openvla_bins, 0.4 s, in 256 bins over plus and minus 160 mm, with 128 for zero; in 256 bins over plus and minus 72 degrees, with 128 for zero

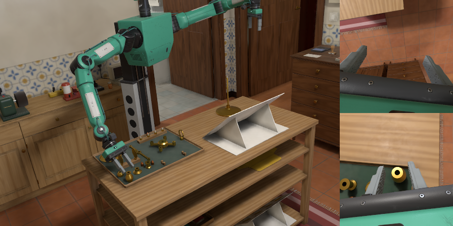R -197 254 1538, 61 77 -17, -64 36 -67, 44. L 560 -566 2205, 10 91 40, -28 -36 89, 110. Base. Camera 902, -10 -91 -40

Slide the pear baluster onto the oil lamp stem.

132 154 140 128 128 128 102 128 128 128 128 128 128 255 128 128 128
